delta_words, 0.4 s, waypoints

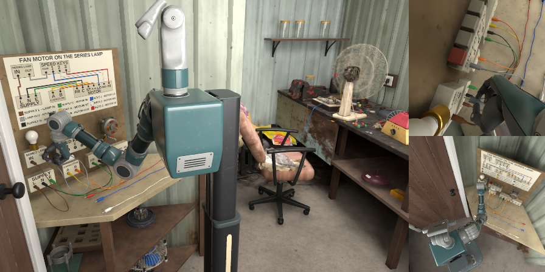R -671 550 1130, -69 68 -24, 45 67 59, 1, tips 16 34 106, 18 56 108, 6 45 63, -10 43 57, -22 42 51. Base. Camera 1520, 0 35 94, 100 0 0

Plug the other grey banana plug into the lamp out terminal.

R right 1 away 1 tipaway 0 close 1t501506498i501494497m500500500r500500500l500500500 B500500500
